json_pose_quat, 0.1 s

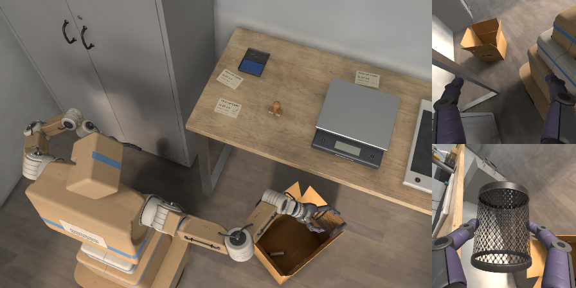R 306 -841 853, 19 -85 -50, -61 29 -73, 72, tips 0 -47 146, 0 42 146. L 291 62 724, -7 -78 -62, -90 32 -30, 126, tips 0 75 146, 0 -74 147. Camera -321 -661 2439, 43 20 -88, 38 -92 -2
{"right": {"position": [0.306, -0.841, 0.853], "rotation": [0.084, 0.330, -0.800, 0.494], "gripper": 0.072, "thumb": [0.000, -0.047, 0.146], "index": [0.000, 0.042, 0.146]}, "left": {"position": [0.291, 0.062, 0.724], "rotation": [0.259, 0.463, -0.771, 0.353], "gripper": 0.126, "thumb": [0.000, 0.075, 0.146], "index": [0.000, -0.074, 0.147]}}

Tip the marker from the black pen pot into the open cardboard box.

{"right": {"position": [0.305, -0.839, 0.909], "rotation": [0.030, 0.323, -0.828, 0.458], "gripper": 0.057, "thumb": [0.000, -0.032, 0.145], "index": [0.000, 0.020, 0.143]}, "left": {"position": [0.291, 0.062, 0.725], "rotation": [0.258, 0.463, -0.771, 0.353]}}
